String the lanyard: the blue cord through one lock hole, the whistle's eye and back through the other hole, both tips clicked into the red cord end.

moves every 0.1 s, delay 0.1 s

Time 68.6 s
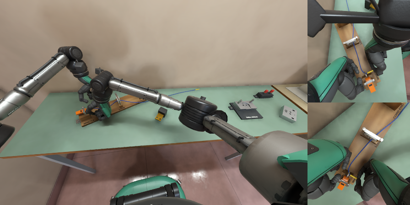C548 R432604320419552471545585527000t517538607i520552608m506545563r490542556l478542551e539571303 L425601335465575444434438458004t517467607i518439608m507457574r490460566l479461560e406560273 E489540

R507497502508480494500 L499494500511486492500
R507496504509479494500 L499495500511485492500
R507497503509478493500 L499496500511485492500
R507496503510478493500 L499496500511485491500
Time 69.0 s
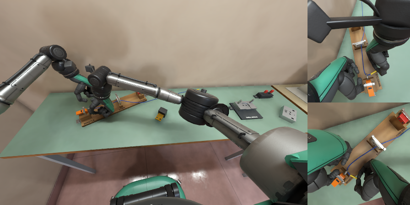C548 R436604321435562457541577549000t517538607i520552608m506545563r490542556l478542551e538565305 L425599336484586451439453437004t517467607i518439608m507457574r490460566l479461560e399562266 E489540

R506496503510479494500 L499496499511485491500
R506497504509479494500 L500496498511485492500e487512473
R506496504510479495500 L501497498512485493500
R506497505511481497500 L502499498513483494500
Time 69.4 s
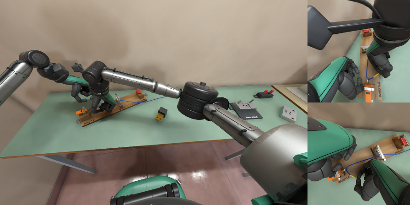C548 R439603322456574449528565571000t517538607i520552608m506545563r490542556l478542551e536560307 L426598336505594466450472418004t517467607i518439608m507457575r490460566l479461560e392566255 E489540

R505497508512483498500 L503499497514482495500
R505497508512483499500 L504499495515481496500
R505496509512483500500 L504500495515481497500
R505497509512483500500e509492505 L505500495515481497500
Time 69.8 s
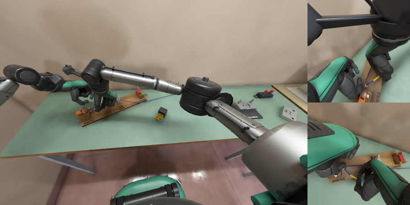C548 R442602325473584453509550586000t517538607i520552608m506545563r490542556l478542551e537557308 L427597336518598489473494404004t517467607i518439608m507457575r490460566l479461560e387568240 E489540

R505498508512483499500e509491505 L505500496515481496500
R505498509512483499500 L506500496515482496500
R504497509512483500500 L507501495515482497500
R504497510512484502500 L510502495513480499500
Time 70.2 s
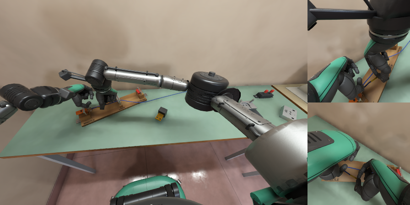C548 R445601330485593466483532593000t517538607i520552608m506545563r490542556l478542551e541554310 L430597335521596520503520402004t517467607i518439608m507457575r490460566l479461560e383568226 E489540

R504498512511485503500 L511503496512479501500
R503498514510485504500 L513503498511478502500
R502498513509485504500 L513503498510478502500
R502499511507488503500 L511502498508481501500
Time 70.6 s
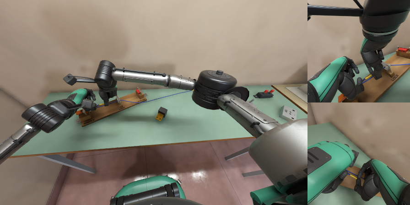C548 R446600336488597478460515591000t517538607i520552608m506545563r490542556l478542551e547553311 L435598334511590542531537412004t517467607i518439608m507457575r490460566l479461560e389578222 E489540

R501499508505491502500 L508502498506487501500
R501499504503495502500 L503502499503493501500
L501501500501497501500
R500500500
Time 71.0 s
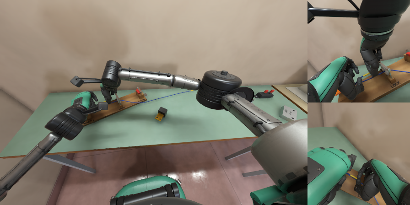C548 R446600339487598483450508586000t517538607i520552608m506545563r490542556l478542551e550554312 L437599334502587550544544422004t517467607i518439608m507457575r490460566l479461560e398588222 E489540

hold
hold
hold
hold
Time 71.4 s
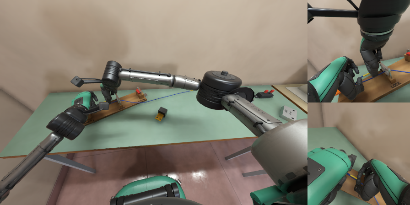C548 R446600339487598483450508586000t517538607i520552608m506545563r490542556l478542551e550554312 L437599334502587550545544422004t517467607i518439608m507457575r490460566l479461560e398589222 E489540

hold
hold
hold
hold
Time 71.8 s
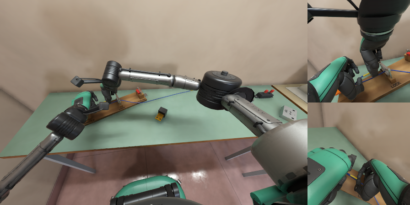C548 R446600339487598483450508586000t517538607i520552608m506545563r490542556l478542551e550554312 L437599334502587550544544422004t517467607i518439608m507457575r490460566l479461560e398589223 E489540

hold
hold
hold
hold
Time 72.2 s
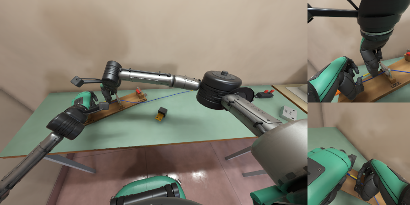C548 R446600339487598483450508586000t517538607i520552608m506545563r490542556l478542551e550554312 L437599334502587550544544422004t517467607i518439608m507457575r490460566l479461560e398589223 E489540

hold
hold
L503502503499500501500
L506504506499500502500
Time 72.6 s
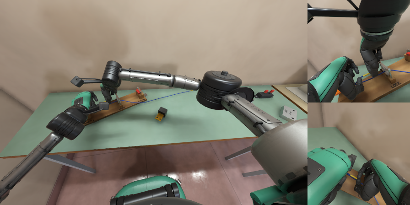C548 R446600339487598483450508586000t517538607i520552608m506545563r490542556l478542551e550554312 L437599334502587550544544422004t517467607i518439608m507457575r490460566l479461560e398589223 E489540

L506505506499500502500
L505505505
hold
hold
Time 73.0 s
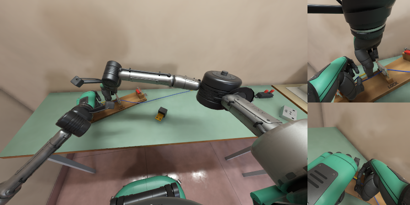C549 R446600339487598483450508586000t517538607i520552608m506545563r490542556l478542551e550554312 L440601336500588548543543421004t517467607i518439608m507457575r490460566l479461560e401591226 E489540

hold
hold
hold
hold
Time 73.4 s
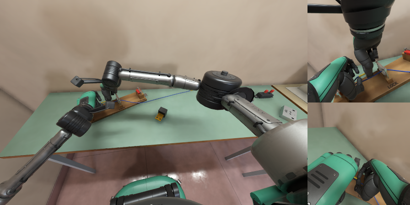C548 R446600339487598483450508586000t517538607i520552608m506545563r490542556l478542551e550554312 L440601336500588548543544421004t517467607i518439608m507457575r490460566l479461560e401591226 E489540

hold
Lt500497500i500503500
Lt500495500i500505500
Li501505500
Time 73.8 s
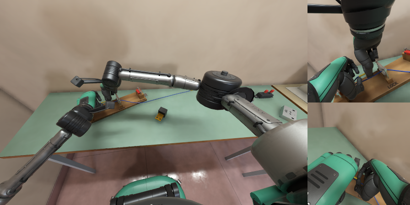C548 R446600339487598483450508586000t517538607i520552608m506545563r490542556l478542551e550554312 L440601336500588548544544421002t518466607i518441608m507457574r490460566l479461560e401591226 E489540

Li501505500
Li501505500
Lt500499500i500505500
Lt500498500
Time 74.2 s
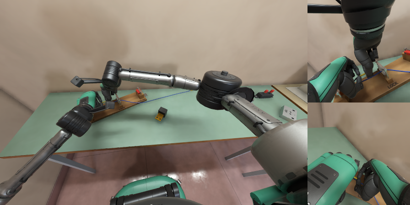C548 R446600339487598483450508586000t517538607i520552608m506545563r490542556l478542551e550554312 L440601336500588548543544421000t518462607i519446608m507457575r490460566l479461560e401591226 E489540

Lt500500499i500501499
Lt501498498i501503498m500500499r500500499l500500499
Lt500495497i501505496m500500497r500500497l501500497
hold
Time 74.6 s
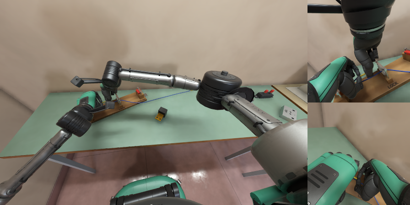C548 R446600339487598483450508586000t517538607i520552608m506545563r490542556l478542551e550554312 L439601336500588548544544421000t518463607i519448609m507457574r490460566l479461560e401591226 E489540

Lt500495497m500500497r500500497l501499497
Lm500500497r500500497l501500497
Li501506497m500500497l501500498
Lm500500497r500500497l500500498
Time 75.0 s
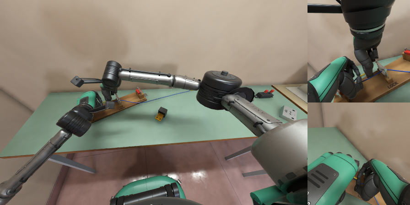C548 R446600339487598483450508586000t517538607i520551608m506545563r490542556l478542551e550554312 L439601336500588548544544421000t517462606i519448608m507457570r491460561l479461555e401591226 E489540

Rt500504498i500497498r500501500
Rt500501499i500499499r500501500 Lm500500497r499500497l500500498
Rt500499500i500501500r500499500
Rt500498500r500499500 Lm500500497r500499498l500499498
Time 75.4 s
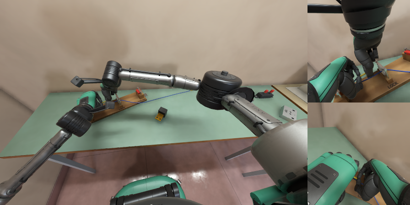C548 R446600339487598483450508586000t517538606i519552608m506545563r490543556l478542551e550554312 L439601336500588548544544421000t517463606i519448609m507456567r490460558l479461553e401591226 E489540

Rt500497500i500502500
Rt500495500i499507500m500499502r500500502l500499501
Rt501495500i499509500m500499506r500499502l500498504 Lm500499498r499499499l500499499
Rt501497500m500498507r500499506l500499503
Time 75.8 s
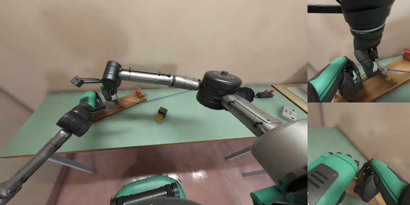C548 R446600339487598483450508586001t517534606i519556608m506544564r491541557l478541551e550554312 L440601336500588548543544421000t517463606i519448609m507456564r491459557l479460552e401591226 E489540

Rm500499507r500499504l501499505
Rt500501500m500500505 Li501505496r500498499l500499500
R501499500r500500502l500500503
R504498502499499502500m500501502l500500502
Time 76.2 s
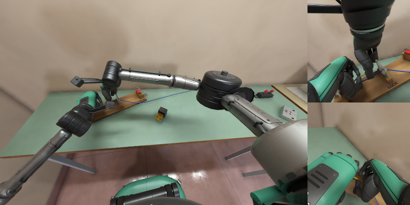C548 R446600339487598483450508586005t518533607i518562608m506543573r491540562l479540557e550554312 L440601336500588548543544421000t517463606i519448608m507456563r490458556l478458551e401591226 E489540

R510496507498499504500r500500502 L500501501
R518491516498499504500r499500502l500500501 L502504505500499500500
R524488524499499503500l500500501e522493501 L504507509501498499500
R529495527r500500502 L505508511501498499500
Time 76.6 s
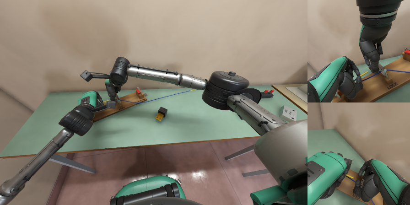C548 R450598342483597481449508585005t518533607i518562608m506544574r490540564l478540558e556554312 L440602337500588548544544421000t517463606i519448608m507456563r490457556l478458551e402592226 E489540

R528506525499500501500 L506508511501498499500
R518517515498500502500l501499501 L505508510500499499500
R508520507498500503500 L504506508
R502519502498501503500 L504504505
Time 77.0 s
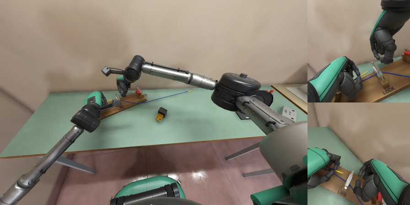C548 R460600352480596479448508585005t518533606i518562608m506544574r490540566l478539559e563555312 L442606342500587549547544423000t517463606i519448608m507456563r490457556l478458551e406595230 E489540

R501513501 L503502503
R501507500
hold
hold
